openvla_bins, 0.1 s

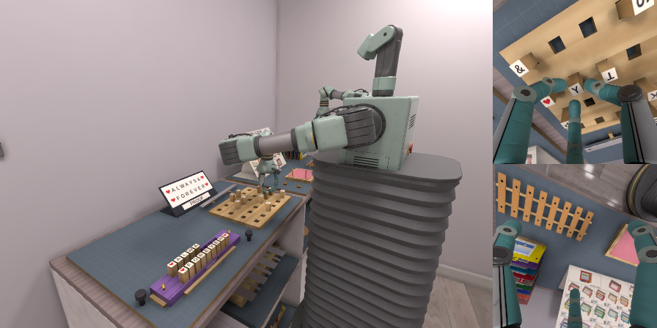R 518 -239 1542, 2 96 28, -64 23 -73, 142, tips 0 -82 147, 71 41 147, -71 41 147. L 95 120 1067, 2 96 28, -48 26 -84, 29, tips 0 23 146, 19 -11 147, -20 -12 147. Base. Camera 492, -2 -96 -28

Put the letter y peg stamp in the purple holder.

128 128 128 128 128 128 255 128 128 128 128 128 128 128 128 128 128 129 128 128 128 128 37 128 127 128 127 129 128 129 129 128 128 128 128
